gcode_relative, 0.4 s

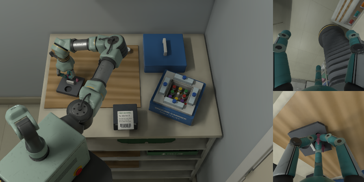R 393 -466 889, 0 0 -100, -48 -88 0, 9, tips 0 -13 147, 11 6 147, -10 6 147. L 449 56 1085, 0 0 -100, 0 -100 0, 142, tips 0 82 147, 71 -41 147, -71 -41 147. Base. Camera -466 174 2362, 29 -45 -84, -80 -59 4

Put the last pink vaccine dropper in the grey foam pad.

T1 G91 G1 X0.7 Y-0.1 Z-13.7 A0.0 B0.0 C0.0 S0.0
T1 M100 (middle) -2.0 -0.5 0.5
